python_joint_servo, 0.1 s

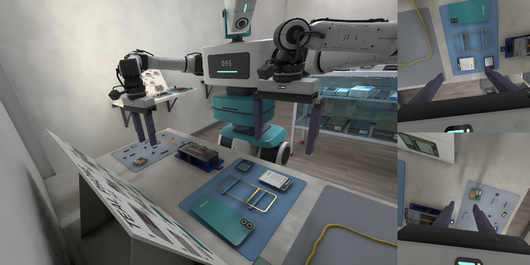R joints 102 29 -99 89 101 -87 53, 495 -124 99, 0 1 -100, 12 -99 -1, 58. L joints 115 76 -98 129 105 -98 53, 328 309 142, 0 0 -100, -2 -100 0, 128. Torso joints 343. Base. Camera 798 489 393, -63 -67 -40, -70 71 -10
right.servo_j([1.778, 0.503, -1.728, 1.558, 1.758, -1.514, 0.920])
right.gripper.move(0.058)
left.servo_j([2.002, 1.325, -1.718, 2.253, 1.825, -1.713, 0.923])
left.gripper.move(0.128)
torso.move(0.343)
base.move(0.000, 0.000, 0.000)

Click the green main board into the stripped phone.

right.servo_j([1.720, 0.538, -1.751, 1.501, 1.705, -1.476, 0.811])
left.servo_j([2.002, 1.325, -1.717, 2.252, 1.825, -1.714, 0.923])
